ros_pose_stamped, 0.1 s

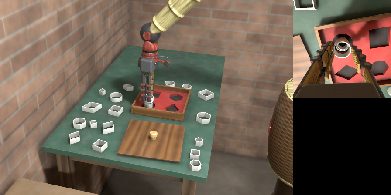R 716 19 878, 0 0 -100, 0 -100 0, 43. Base. Camera 269 1236 1601, 30 -81 -50, -93 -36 2
pose: {position: {x: 0.7156, y: 0.0186, z: 0.8775}, orientation: {x: 1.000, y: -0.001, z: -0.002, w: 0.002}}
gripper: {position: 0.0427}
base: {forward: 0.0000, left: 0.0000, turn_left: 0.000}

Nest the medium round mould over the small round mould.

pose: {position: {x: 0.7152, y: 0.0191, z: 0.8715}, orientation: {x: 1.000, y: -0.001, z: -0.002, w: 0.002}}
gripper: {position: 0.0368}
